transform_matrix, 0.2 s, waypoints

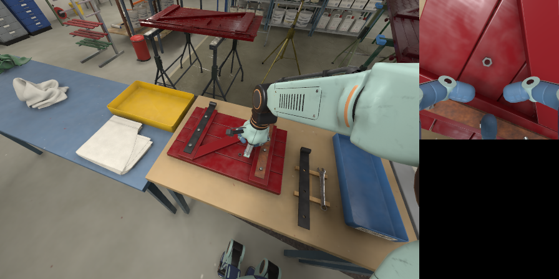R 396 258 84, 5 4 -100, 99 11 5, 35, tips 0 -25 132, 22 13 132, -22 13 132. Base. Camera 40 243 582, 52 27 -81, 46 -89 0
matrix: -0.116 0.992 0.047 0.396 0.993 0.114 0.037 0.258 0.031 0.051 -0.998 0.084; gripper: 0.035; thumb: 0.000 -0.025 0.132; index: 0.022 0.013 0.132; middle: -0.022 0.013 0.132
base: 0.000 0.000 0.000

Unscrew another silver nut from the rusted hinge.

matrix: 0.305 0.949 0.082 0.402 0.949 -0.310 0.057 0.246 0.079 0.061 -0.995 0.087; gripper: 0.034; thumb: 0.000 -0.026 0.133; index: 0.022 0.012 0.133
